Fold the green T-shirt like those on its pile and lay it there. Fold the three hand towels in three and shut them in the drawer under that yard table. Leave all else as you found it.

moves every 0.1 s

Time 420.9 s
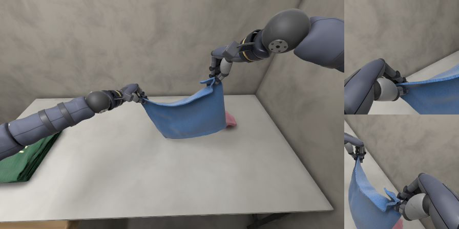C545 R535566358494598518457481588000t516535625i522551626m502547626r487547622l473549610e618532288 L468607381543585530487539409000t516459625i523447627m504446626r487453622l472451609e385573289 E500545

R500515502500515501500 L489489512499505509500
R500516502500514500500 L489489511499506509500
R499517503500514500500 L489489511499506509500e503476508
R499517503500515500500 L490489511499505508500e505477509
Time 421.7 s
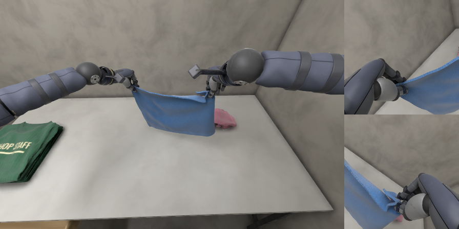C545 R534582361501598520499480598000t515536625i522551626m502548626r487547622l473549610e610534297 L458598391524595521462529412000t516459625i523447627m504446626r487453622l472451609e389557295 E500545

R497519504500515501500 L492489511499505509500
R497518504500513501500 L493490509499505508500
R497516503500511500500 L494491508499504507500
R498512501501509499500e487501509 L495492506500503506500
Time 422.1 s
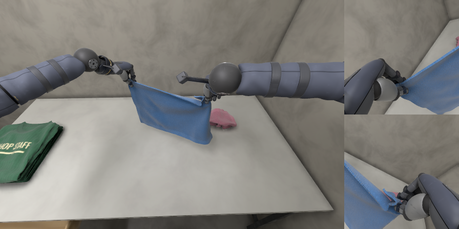C545 R533590362504598520519480596000t515536625i522551626m502548626r487547622l473549610e603537303 L454594395514597518453523415000t516459625i523447627m504446626r487453622l472451609e393554299 E500545

R499509501500507500500e490500506 L496494504500503504500
hold
R500501500 L499499501
R501500499500500499500
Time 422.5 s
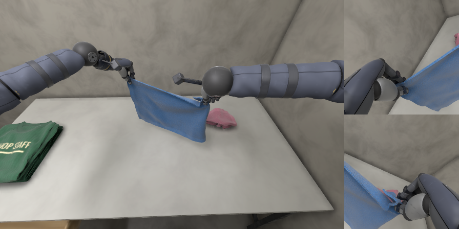C545 R533591363505598520525480595000t515536625i522551626m502548626r487547622l473549610e601536304 L453592396511598518450521416000t516459625i523447627m504446626r487453622l472451609e394552300 E500545

R501500499
R500500500500500500500
R500500500
hold
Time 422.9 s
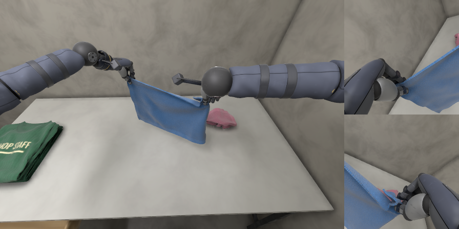C545 R533592363505598520525479595000t515536625i522551626m502548626r487547622l473549610e600536305 L453592396511598518450521416000t516459625i523447627m504446626r487453622l472451609e394552300 E500545

hold
hold
hold
hold
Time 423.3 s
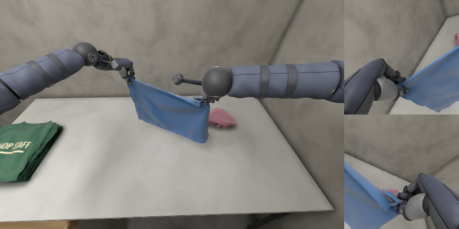C545 R533592363505598520525479595000t515536625i522551626m502548626r487547622l473549610e600537304 L453592396511598518450521416000t516459625i523447627m504446626r487453622l472451609e394552300 E500545

hold
hold
hold
hold
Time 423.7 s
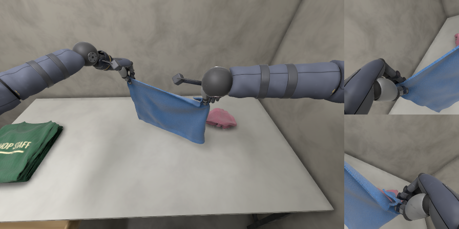C545 R533592363505598520525480595000t515536625i522551626m502548626r487547622l473549610e600537304 L453592396511598518450521416000t516459625i523447627m504446626r487453622l472451609e394552300 E500545

hold
hold
hold
hold
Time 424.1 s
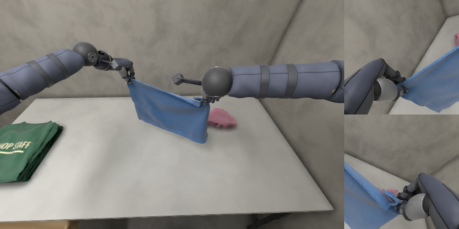C545 R533592363505598520525479595000t515536625i522551626m502548626r487547622l473549610e600537304 L453592396511598518450521416000t516459625i523447627m504446626r487453622l472451609e394553300 E500545

hold
hold
hold
hold
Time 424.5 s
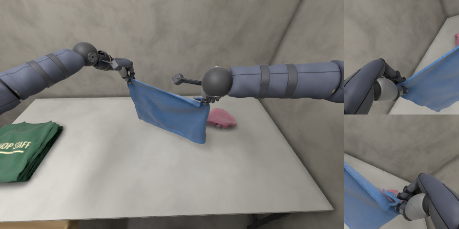C545 R533592363505598520525479595000t515536625i522551626m502548626r487547622l473549610e600537304 L453592396511598518450521416000t516459625i523447627m504446626r487453622l472451609e394553300 E500545

hold
hold
hold
hold
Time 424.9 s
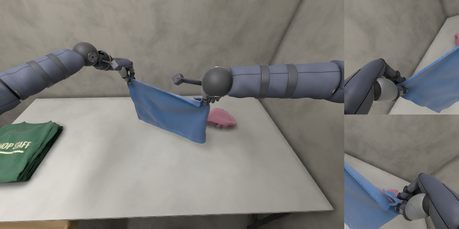C545 R533592363505598520525479595000t515536625i522551626m502548626r487547622l473549610e600537304 L453592396511598518450521416000t516459625i523447627m504446626r487453622l472451609e394553300 E500545

hold
hold
hold
hold
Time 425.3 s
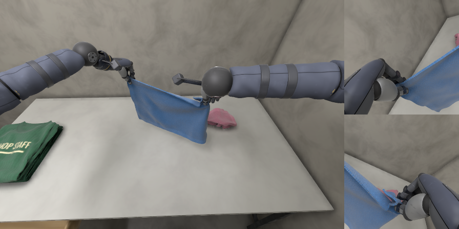C545 R533592363505598520525479595000t515536625i522551626m502548626r487547622l473549610e600537304 L453592396511598518450521416000t516459625i523447627m504446626r487453622l472451609e394553300 E500545

hold
hold
hold
R501503501500501500500 L500504501
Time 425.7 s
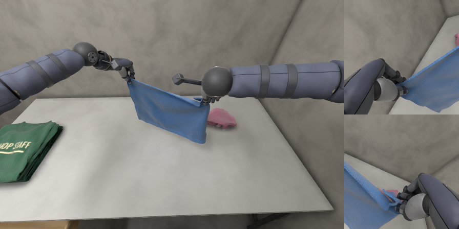C545 R533592363505598520525479595000t515536625i522551626m502548626r487547622l473549610e600537304 L453592396511598518450521416000t516459625i523447627m504446626r487453622l472451609e394553300 E500545

R502508502500502500500 L501508503500500501500
R503514504500503500500 L501513504
R503518504500504500500 L501517504e503504502
R502521502500505500500 L500521502e501505500
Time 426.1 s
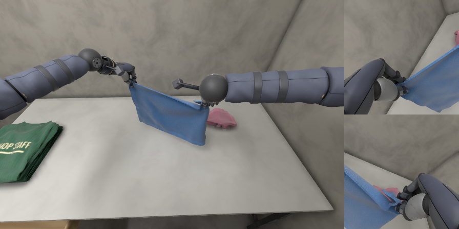C545 R534598364506598520530479593000t515536625i522551626m502548626r487547622l473549610e599540306 L454598398510598518450520416000t516459625i523447627m504446626r487453622l472451609e395555301 E500545

R500522500500505499500 L499522500
R498523497500504499500 L497524497
R498523495500504500500 L497523495
R497523492500505500500e491510506 L496522493
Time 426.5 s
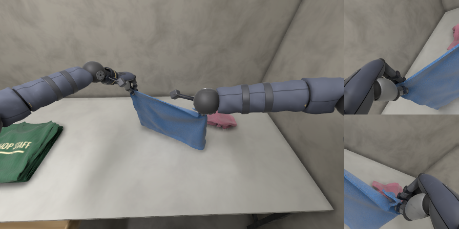C545 R533608363507598519536479591000t514536625i522551626m502548626r487547622l473549610e596545308 L453609396510598518450520416000t516459625i523447627m504446626r487453622l472451609e395559300 E500545

R497522491500505500500 L495521491
R496521489499504500500 L495521489
R494520487499503500500 L494520487
R494519486499503500500 L493519486499500501500
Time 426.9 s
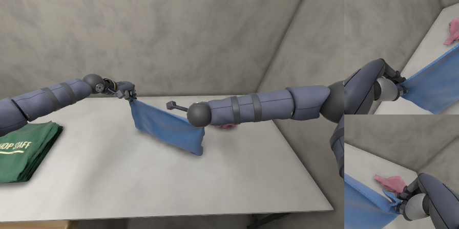C545 R531618358508598518541480589000t514536625i522551626m502548626r487547622l473549610e592550311 L451618391510598518450520416000t516459625i523447627m504446626r487453622l472451609e391563297 E500545

R494517485500504500500 L493517485
R494516484500504500500 L493516484e490501491
R493516483499503500500e491510504 L493516483499500500500
R493515483499503500500e490509504 L492515483
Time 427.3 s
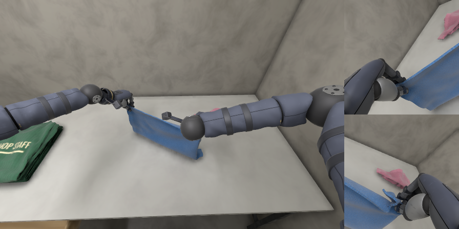C545 R528624351509598517546480587000t514536625i522551626m502548626r487547622l473549610e588555313 L448625384509598516450519416000t516459625i523447627m504446626r487453622l472451609e387564293 E500545

R493515483499503500500e489509504 L492515482
R492515483499503501500 L492514482
R493515483499503501500 L492515482499500501500
R493515483499503500500 L493515483
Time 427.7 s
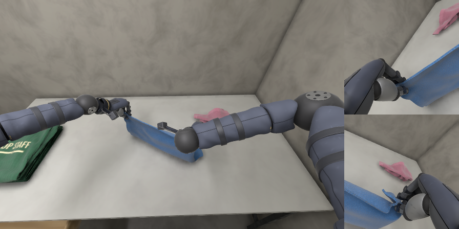C545 R525631343509598516550482585000t514536625i522550626m502548626r487547622l473549610e584560314 L445631377509598516449518416000t516459625i523447627m504446626r487453622l472451609e383566288 E500545

R493515483499503500500 L493515483
R493515484499503500500 L493515483499500500500
R493516484499504500500 L493516484
R493516484500504500500 L493516484
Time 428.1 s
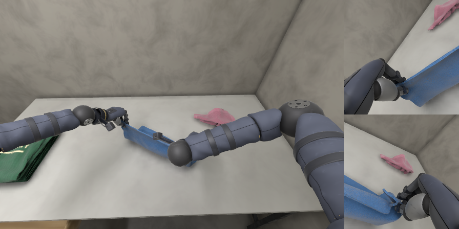C545 R521638336509599514555483582000t514536625i522550626m502548626r487547622l473549610e579567315 L442638369508599515450517415000t516459625i523447627m504446626r487453622l472451609e379568283 E500545

R493516485500503500500e488512501 L493517484499500501500
R493516485499503501500 L494516484
R494517484499503501500 L493516484
R494517484499503500500 L494516484499500500500
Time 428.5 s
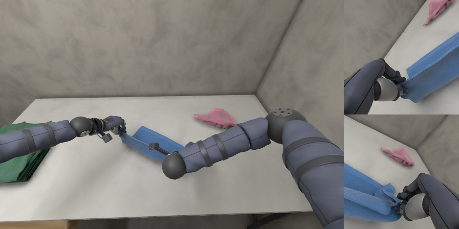C545 R518646329509599513558484580000t514536625i522550626m502548626r487547622l473549610e574574314 L439646362508599514449516415000t516459625i523447627m504446626r487453622l472451609e377571278 E500545

R494516484499503500500 L494516485
R493516484499503501500 L493517485499500501500
R493516485499503501500 L493517484
R493516485499503500500e488514497 L493516484
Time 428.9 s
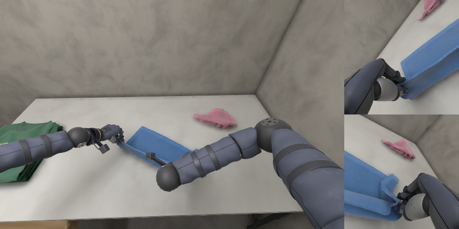C545 R515653322509599511562485577000t514536625i522550626m502548626r487547622l473549610e569581313 L436653355507599513449515415000t516459625i523447627m504446626r487453622l472451609e375573274 E500545

R493516484500503500500e487513497 L494515484
R493515483500503501500 L493515484499500501500
R493515483499503501500 L493515483
R493515483 L493515483499500501500
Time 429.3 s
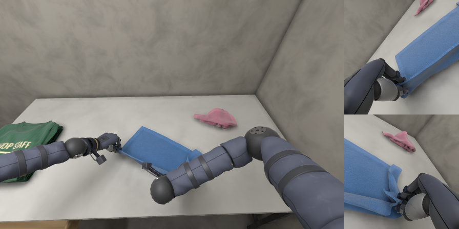C545 R512660314509599511565486574000t514536625i522550626m502548626r487547622l473549610e564588311 L433660348506599512449513415000t516459625i523447627m504446626r487453622l472451609e373576269 E500545

R493514483498502501500 L493514483498500501500
R493512484 L493513484
R494511486499501501500 L494511486499500501500
R496509489499501501500 L496508489499500501500
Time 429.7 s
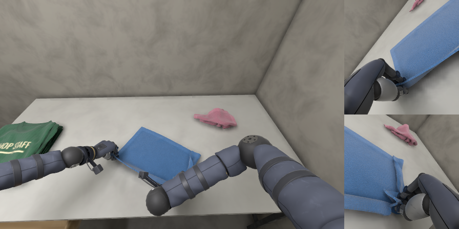C545 R509665308508599509567489573000t514535625i522550626m502549626r487547622l473549610e560594308 L430665341505599510449511415000t516459625i523447627m504446626r487453622l472451609e372577265 E500545

R497506492499501501500 L497506492499500500500
L498503496
hold
R500500500
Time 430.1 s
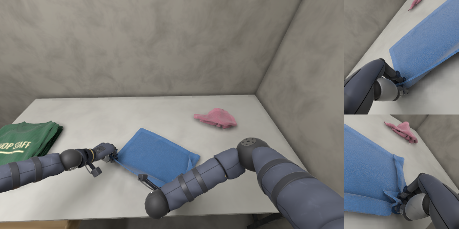C545 R509666306507599508567489573000t514535625i522550626m502549626r487547622l473549610e559596307 L430666339505599509449511415000t516459625i523447627m504446626r487453622l472451609e371577263 E500545

hold
Rt505533485i497482491l499500500 L500500500t503466483i496520491l500499500
Rt503520493i499494497m502499498r500504500l498507501 L500500499t502481491i497508496m500501497r499491501l497491502
R500499500t502494499i500518502m501518501r498524502l497523502 L500499499t500509499i499487500m500486500r498479502l496479503
Rt501476500i500527501m500530500r499531501l499532501 L499499499t501527500i500475500m501474501r499465501l500467500
